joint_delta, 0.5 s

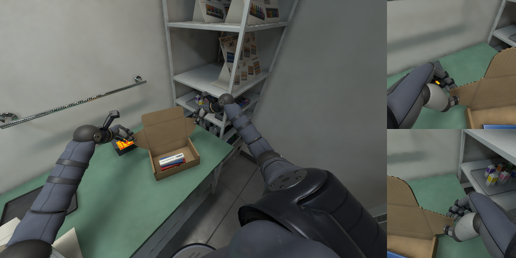R joints 24 43 2 93 57 -74 35, 599 -384 984, 15 55 -82, 93 -36 -7, 15, tips 15 31 125, 21 61 126, 4 61 125, -12 62 122, -27 64 110. L joints 53 8 -43 78 37 -67 56, 658 -54 985, -5 -56 -82, -100 0 6, 12, tips 15 -33 125, 21 -59 126, 4 -61 126, -12 -60 122, -28 -64 109. Torso joints 723. Base. Head -34 42. Camera 119 -47 1442, 62 -42 -67, -56 -83 0

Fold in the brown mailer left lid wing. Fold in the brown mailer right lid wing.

R500500500500500500500486t500509500i500489500m500491500r500490500l500489500 L500500500500500500500488t500492500i500509500m500509500r500511500l500511500 B500500500
